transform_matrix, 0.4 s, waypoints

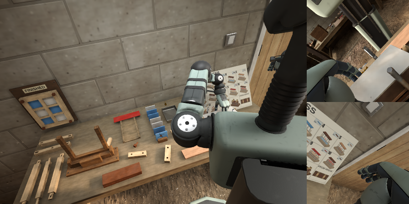R 578 -209 326, 1 0 -100, 100 0 1, 81, tips 13 -10 103, 18 89 104, 3 90 105, -11 90 102. L 455 43 127, -5 5 -100, 87 49 -2, 52, tips 13 -6 104, 20 -71 105, 5 -71 105, -8 -35 51. Base. Camera -283 197 779, 75 25 -61, 23 -97 -12
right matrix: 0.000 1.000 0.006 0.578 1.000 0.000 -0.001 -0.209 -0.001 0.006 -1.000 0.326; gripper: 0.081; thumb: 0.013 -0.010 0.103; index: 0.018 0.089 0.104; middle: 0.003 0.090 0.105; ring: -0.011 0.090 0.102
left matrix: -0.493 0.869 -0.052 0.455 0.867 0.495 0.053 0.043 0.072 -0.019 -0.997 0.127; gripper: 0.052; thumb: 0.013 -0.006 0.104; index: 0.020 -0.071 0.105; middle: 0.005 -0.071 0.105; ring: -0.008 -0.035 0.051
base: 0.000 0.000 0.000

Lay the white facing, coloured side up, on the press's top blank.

right matrix: -0.001 1.000 -0.001 0.578 1.000 0.000 0.000 -0.209 0.000 -0.001 -1.000 0.326
left matrix: -0.494 0.868 -0.047 0.455 0.868 0.496 0.042 0.042 0.060 -0.020 -0.998 0.100; gripper: 0.037; thumb: 0.013 -0.011 0.105; index: 0.020 -0.068 0.105; middle: 0.006 -0.070 0.105
